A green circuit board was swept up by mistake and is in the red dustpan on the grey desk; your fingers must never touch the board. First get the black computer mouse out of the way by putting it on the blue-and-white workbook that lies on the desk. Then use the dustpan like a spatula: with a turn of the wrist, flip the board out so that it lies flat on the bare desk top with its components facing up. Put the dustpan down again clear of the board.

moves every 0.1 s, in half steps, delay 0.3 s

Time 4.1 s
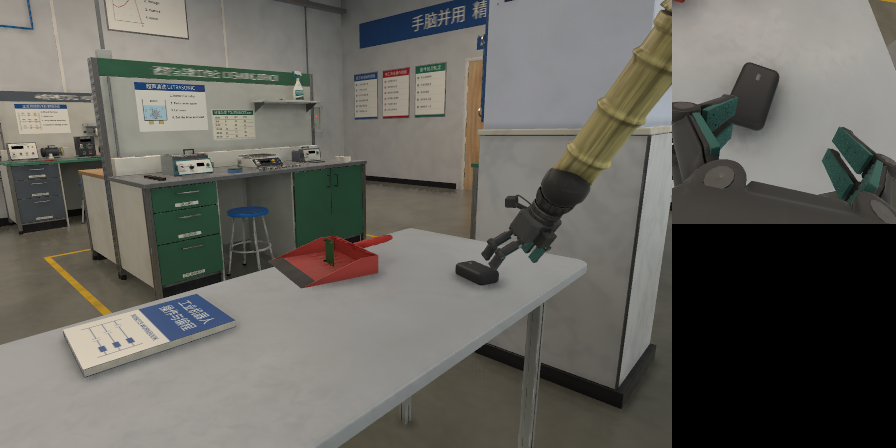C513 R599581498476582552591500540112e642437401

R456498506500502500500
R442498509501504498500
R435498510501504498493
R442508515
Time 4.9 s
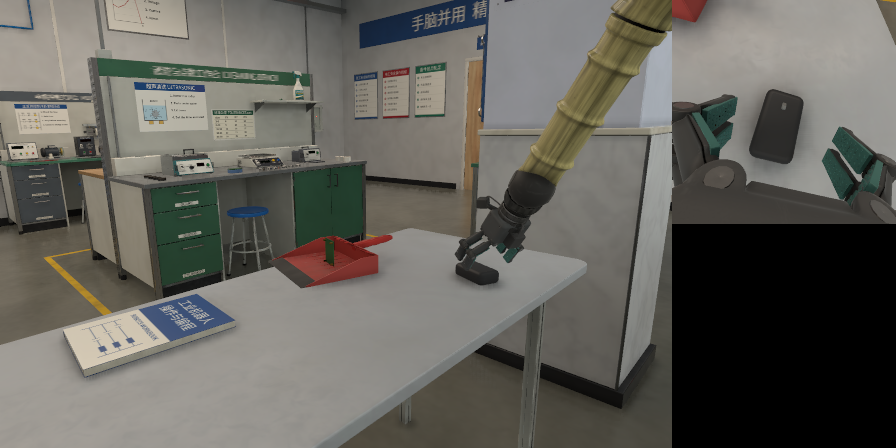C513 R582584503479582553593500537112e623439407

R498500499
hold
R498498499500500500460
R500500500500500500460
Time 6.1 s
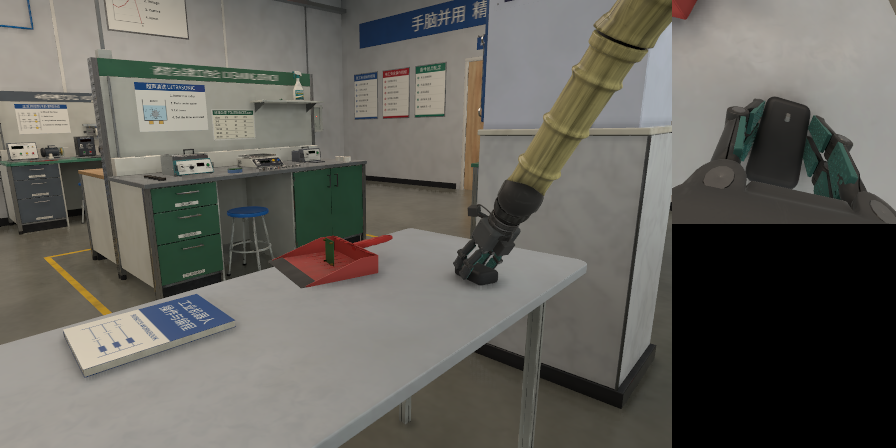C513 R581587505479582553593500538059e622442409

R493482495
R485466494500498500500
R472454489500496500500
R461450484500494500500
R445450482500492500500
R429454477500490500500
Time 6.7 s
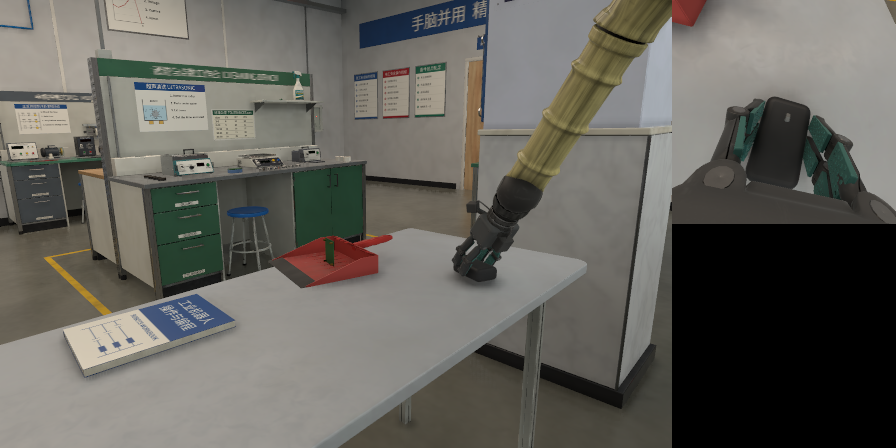C513 R579582504478582553592500539059e620437407

R416462472500490500500
R407472468500490500500
R401482468500490500500
R401492468500490500500
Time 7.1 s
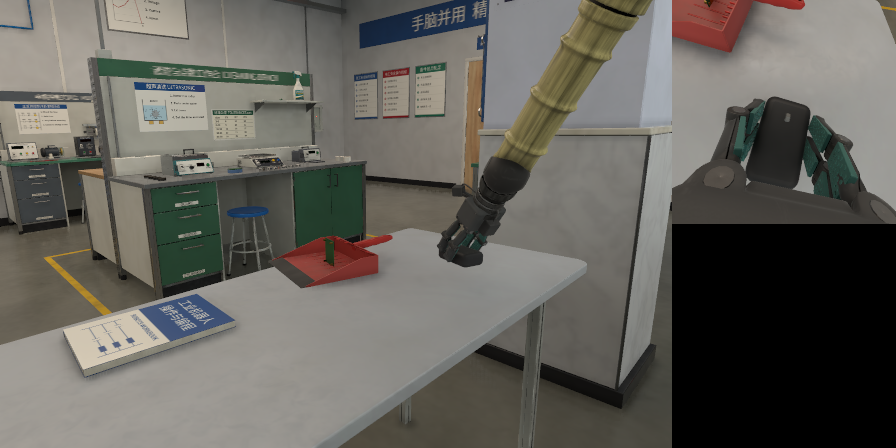C513 R566572500474582551590500544059e611429402

R401496468500488500500
R402498466500488500500
R402496466500490500500
R402498466500490500500
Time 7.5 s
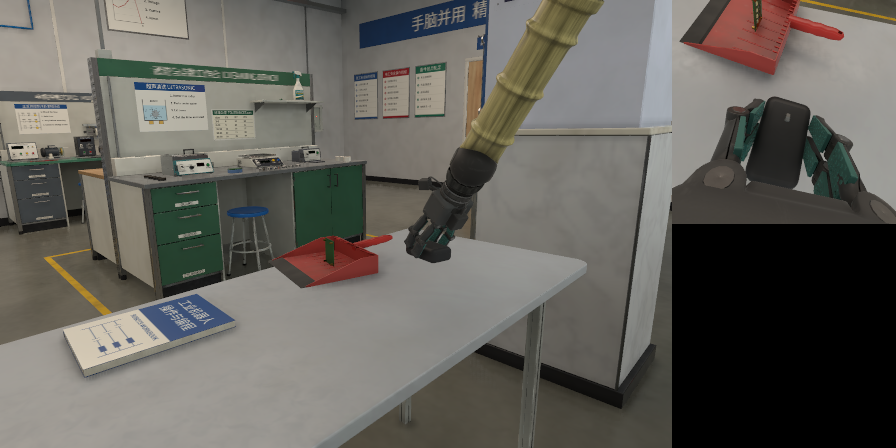C513 R541569492470582549585500552059e597427400

R401498468500490500500
R401498468500490500500
R400496465499490502500
R402496466501490503500
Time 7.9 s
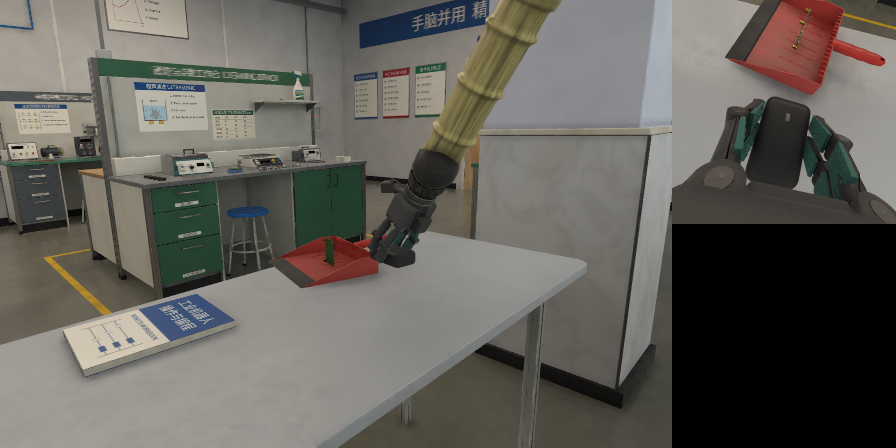C513 R519569484467582546581500558059e581426397

R403498469502490501500
R403498469500490500500
R402498466500490500500
R400496465500490500500
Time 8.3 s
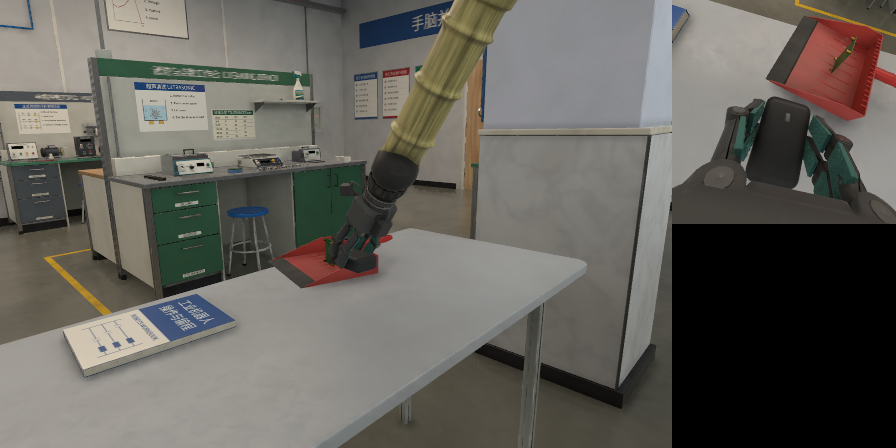C513 R500569478463582544577500564059e566427394

R401496468500490500500
R403498469500490500500e443516481
R403498469501488503500e447518481
R390498463501488503500e437522474
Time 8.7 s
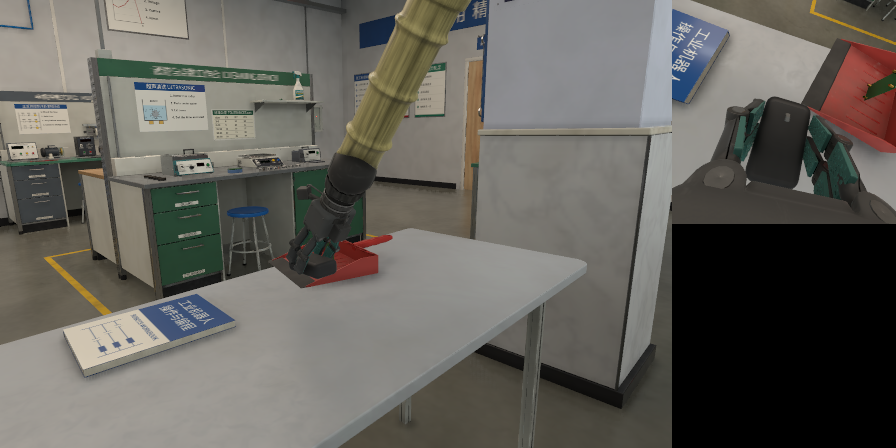C513 R475569469460582541571500570059e549429387

R388500463500490500500e430524469
R397496466500490500500
R403496467500490500500
R404498469502490501500
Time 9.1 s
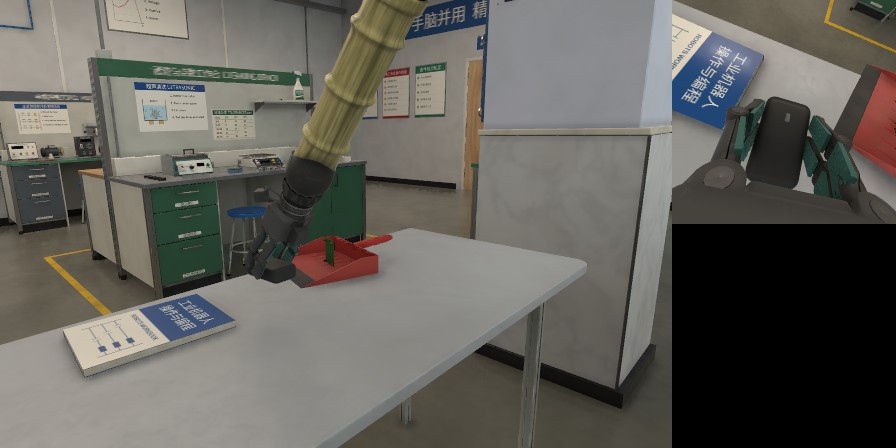C513 R453569462457582538566500575059e536434381

R401500468502490501500
R402500466499490502500
R403504467499490502500
R406512470502490501500
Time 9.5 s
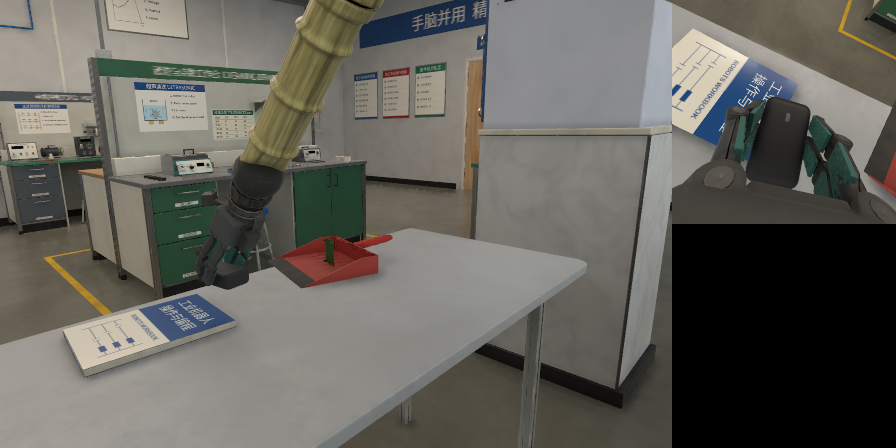C513 R434569456455582535560500580059e522440373

R412520472502492501500
R422526474501494503500
R439532479
R456534486500498500500
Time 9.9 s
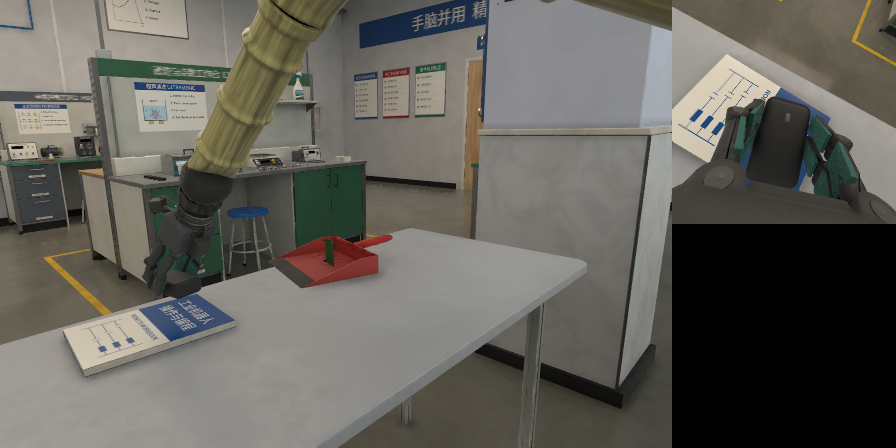C513 R413571448452582531554500584059e509450366

R470532490500498500500
R482526492
R493514497
R498502499
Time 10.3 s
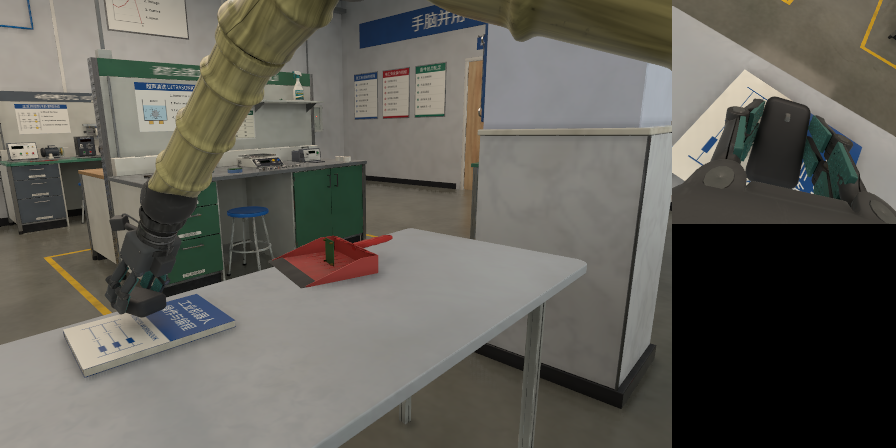C513 R400578444451582529552500585059e502461364

hold
hold
R500498500
hold
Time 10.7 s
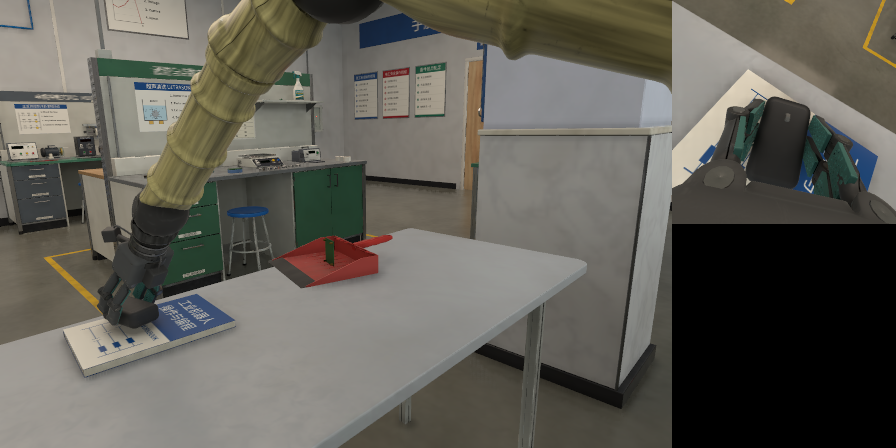C513 R398581443451582529552500585059e501463364

hold
R502498501
Re504498506
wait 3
R500502500
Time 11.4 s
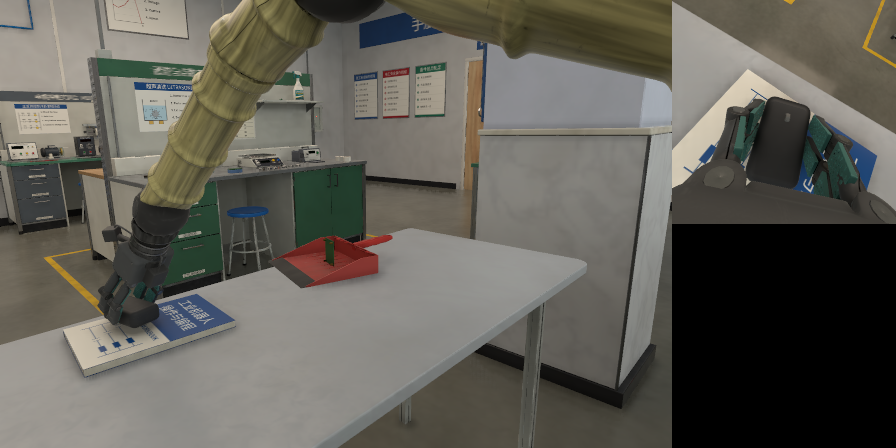C513 R398581443451582530552500585059e502463364

R500506500
R500510500
R501510498
R501510498
R500510500
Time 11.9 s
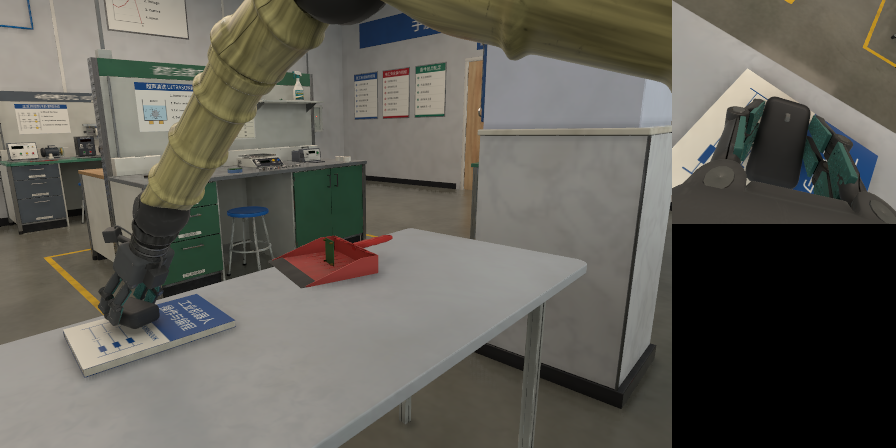C513 R398582444451582530552500585059e502464365

R500510500
R501500498
hold
R500500500
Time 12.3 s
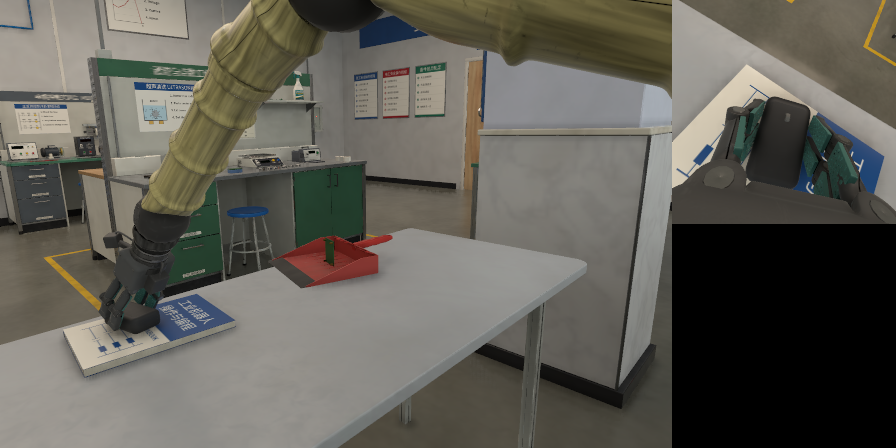C513 R398584444451582530552500585059e501465365

hold
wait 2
R498500499500500500531
hold
hold
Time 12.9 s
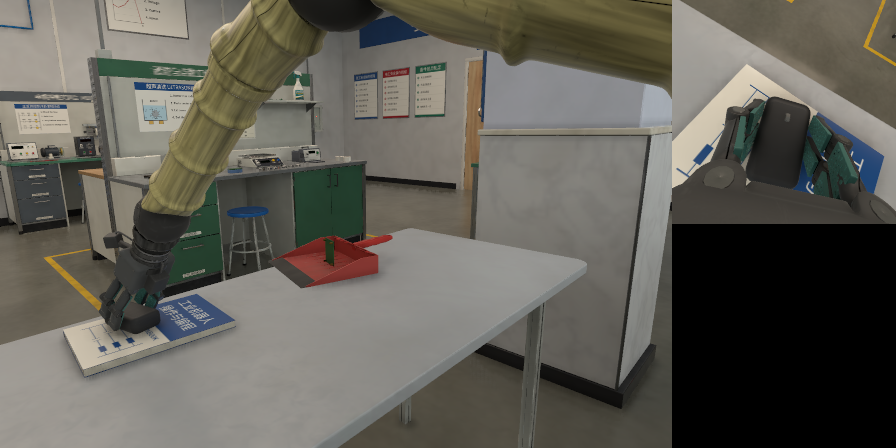C513 R399584443451582530552500585059e501465365

hold
hold
hold
R503482497
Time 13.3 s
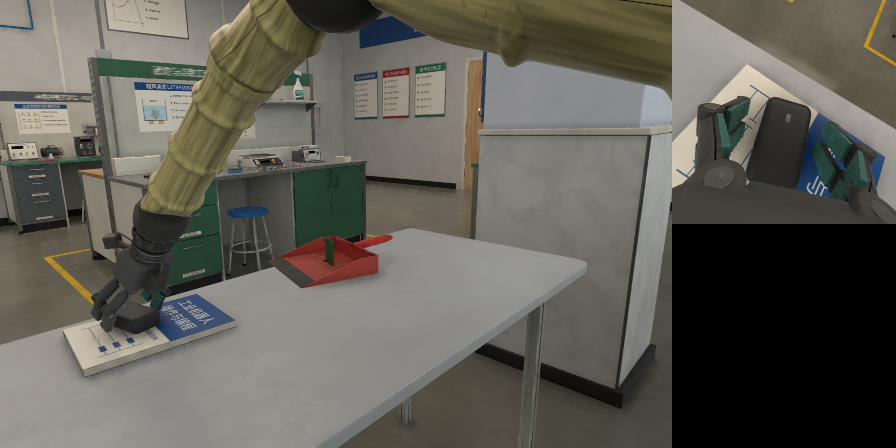C513 R398584443451582529552500585090e501465365

R508464497
R512446496
R517438496
R527428502503496499500
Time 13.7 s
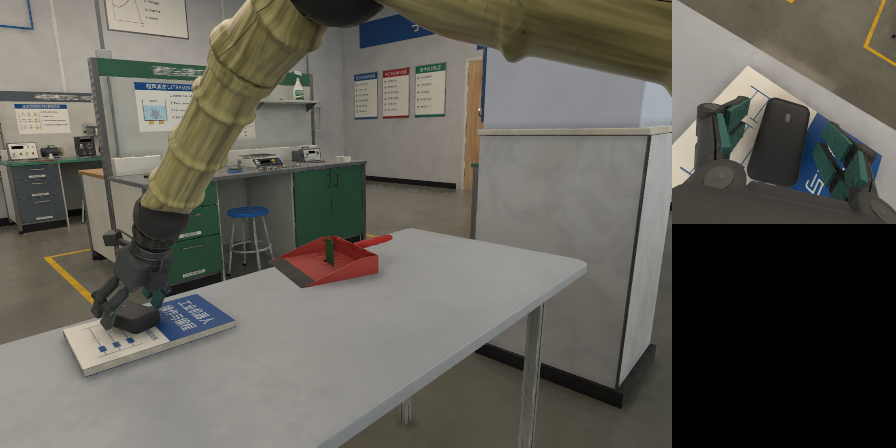C513 R399580443451582530552500585090e502461364

R540424512503494497497
R560432529504492495500
R571448542507488494500
R579468554509484493500
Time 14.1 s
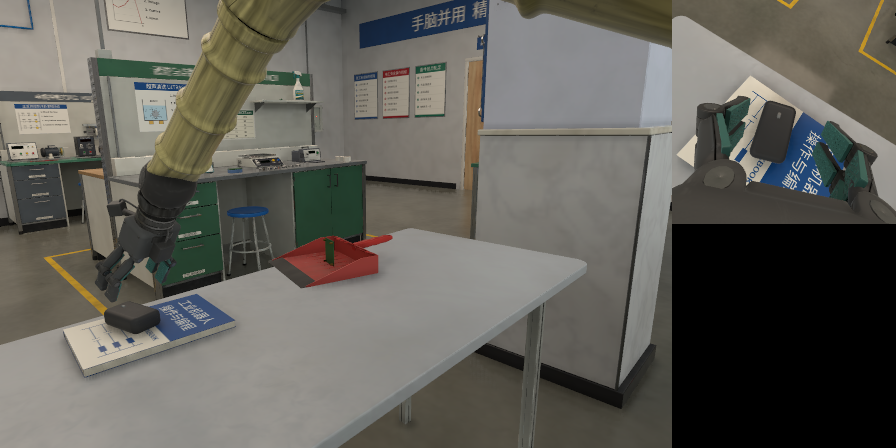C513 R407563445451582530549498587087e508448363

R583484560509484493500
R584496563508484492500e573484565
R584498565509484493497
R582498564509484493500
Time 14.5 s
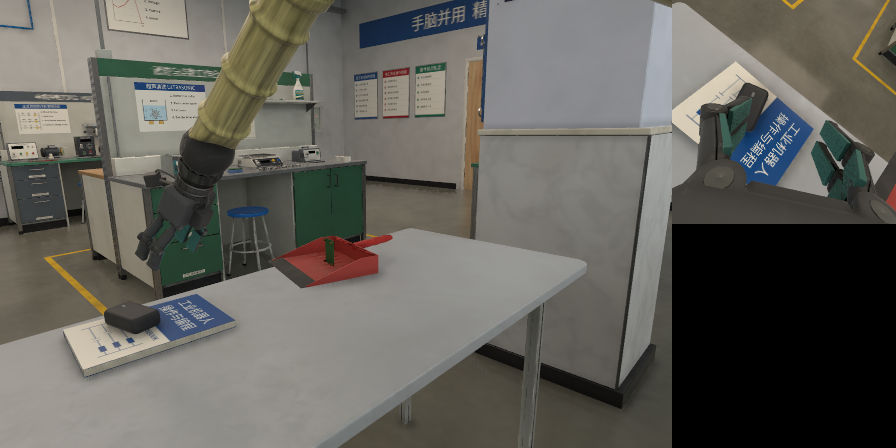C513 R422557455451582530540490591087e522439372

R583498562509484493495
R584500563509484493500
R584500563509484493500
R584500565509484493500
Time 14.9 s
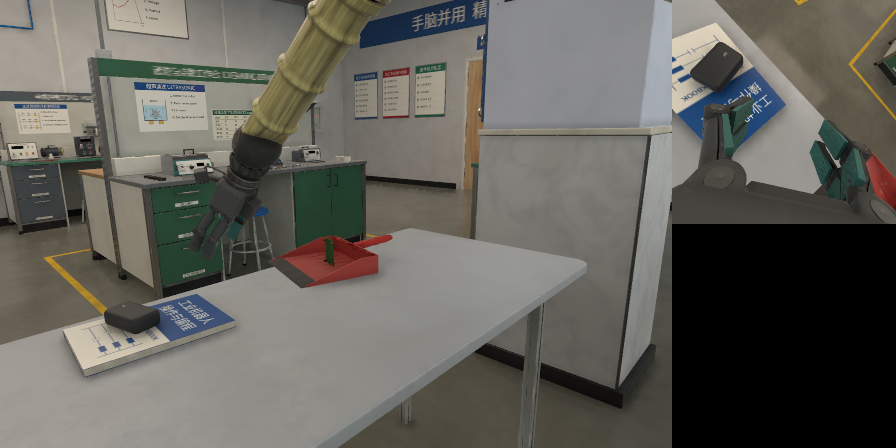C513 R440557470452582530527481594082e538437385

R582500564509484493497
R583498562509484493500e573512543
R581498561509484493500e574514541
R583498562509484493500e573516539
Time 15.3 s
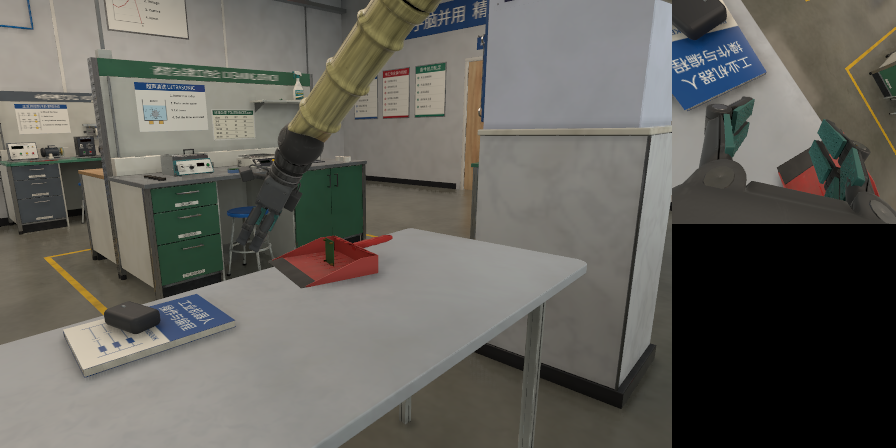C513 R459557484452582530514473595079e553438396

R582498564509484493500e570518535
R583500562509484493500e568520534
R583500562511484494496e567522532
R583498562511486494500e566524529
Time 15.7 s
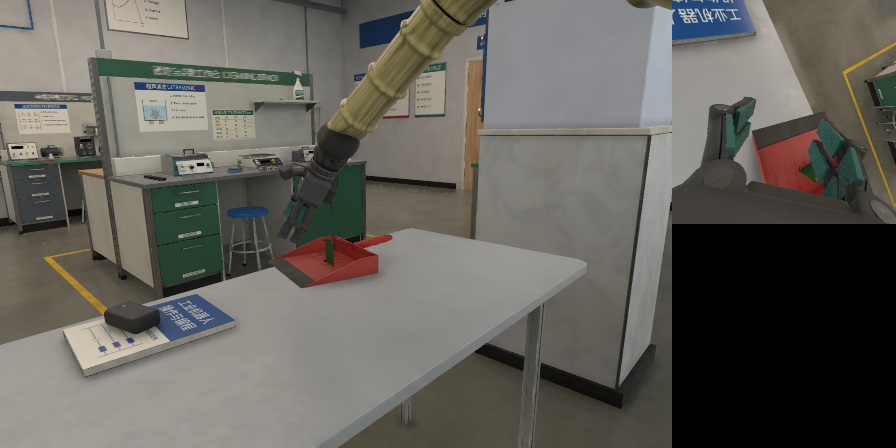C513 R477557499453583530500466594079e570442405

R583498562509486493500e564530528
R580498563509484493500e563532526
R582500564511484494497e561534525
R582498564511484494500e557536524
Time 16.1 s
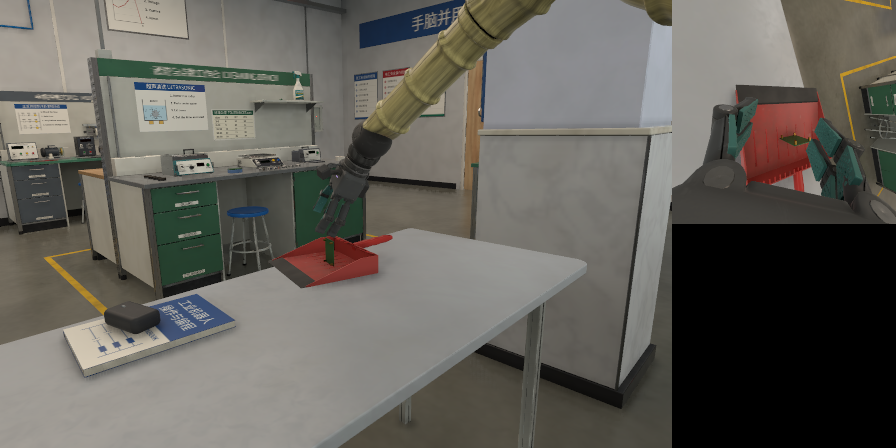C513 R498556515453583531486458590075e585447412

R583498562509484493500e554540522
R581502561510484491500e549544522
R576510563511484494500e541550521
R562522560509486495500e526560521
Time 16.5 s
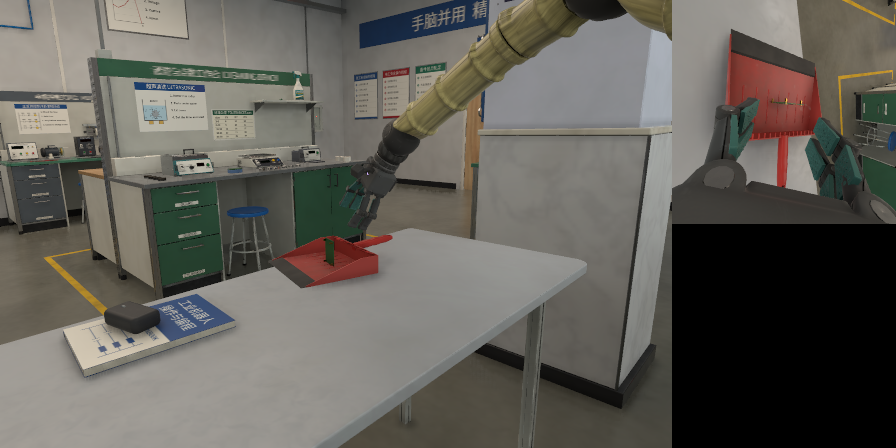C513 R517557529454583531472453584072e597455417

R546532551509490495497
R525538538506494496500
R506540526504496500500
R496534516
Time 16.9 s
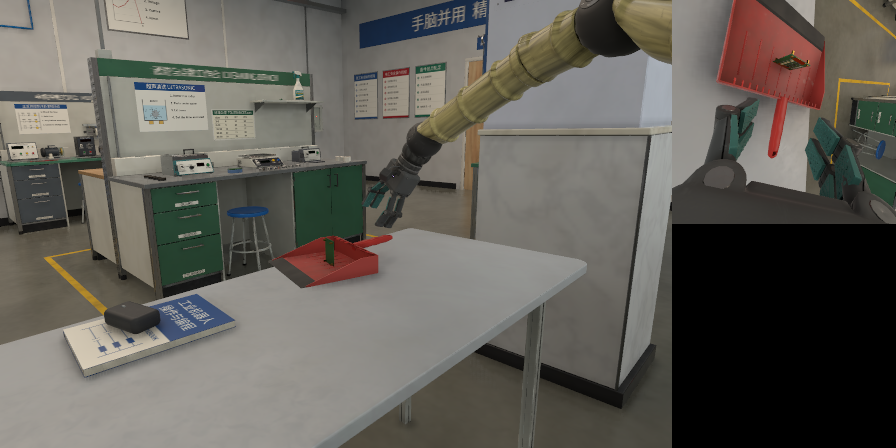C513 R528561541454583532462450578070e603468422

R492526508
R493512501
R496502498501500498500
hold
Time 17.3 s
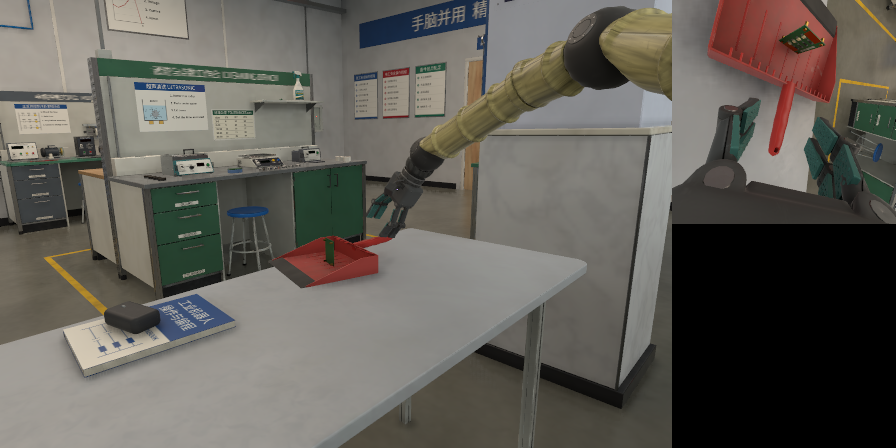C513 R529569546453583532461448576069e601477424

hold
hold
hold
R497496497
hold
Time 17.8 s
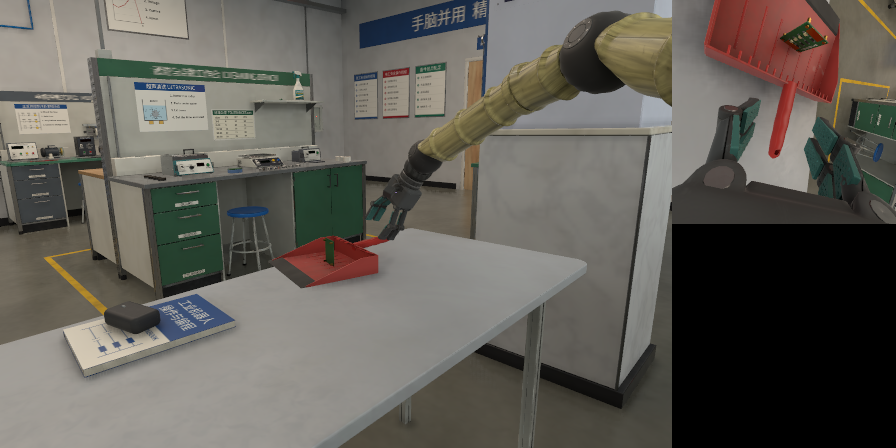C513 R529570546454583532461449576069e600478424

hold
hold
R494512504500500500494
R487526510500502500486
R483536515
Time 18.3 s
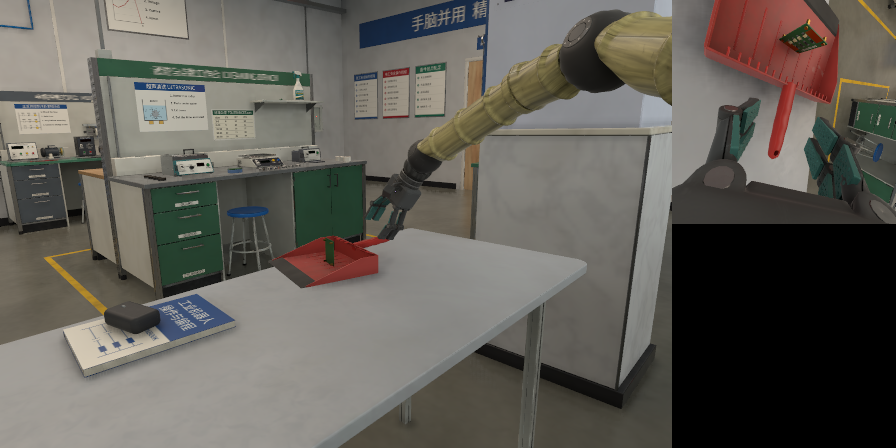C513 R528570546454583532461448576069e600477424

R481540516500502500493
R482536517
R484530513502500501496
R489524511
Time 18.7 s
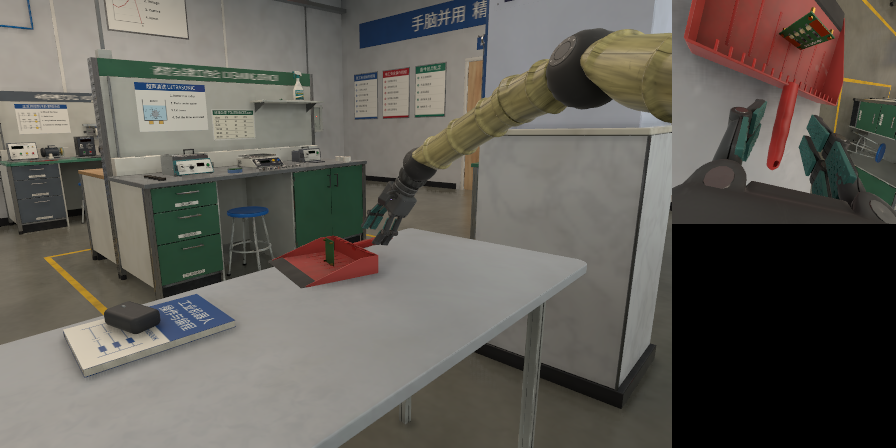C513 R524578549455583532461449577049e594486426

R492516508
R495508502
hold
hold
